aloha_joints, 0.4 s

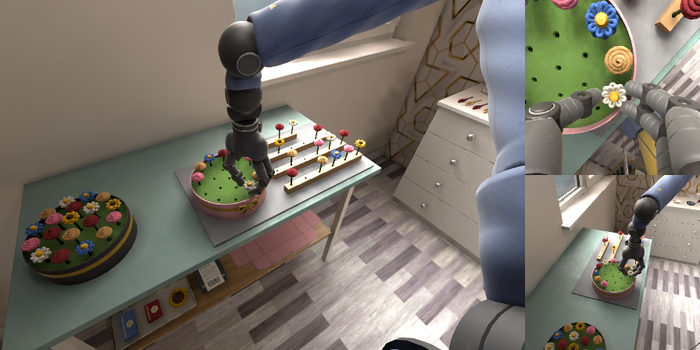R joints 121 34 -119 125 -67 15 -49, 619 -137 108, 0 0 -100, -68 -73 0, 27, tips 0 -25 177, 15 26 178, -15 23 178. Torso joints 574. Base. Camera 135 -30 596, 70 -22 -68, -30 -96 0
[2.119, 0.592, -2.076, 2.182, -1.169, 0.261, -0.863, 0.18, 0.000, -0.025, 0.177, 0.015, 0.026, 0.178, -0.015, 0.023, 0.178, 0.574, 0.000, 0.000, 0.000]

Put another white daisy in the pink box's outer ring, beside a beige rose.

[2.120, 0.592, -2.075, 2.182, -1.169, 0.260, -0.862, 0.21, 0.000, -0.029, 0.177, 0.015, 0.029, 0.178, -0.015, 0.026, 0.178, 0.574, 0.000, 0.000, 0.000]
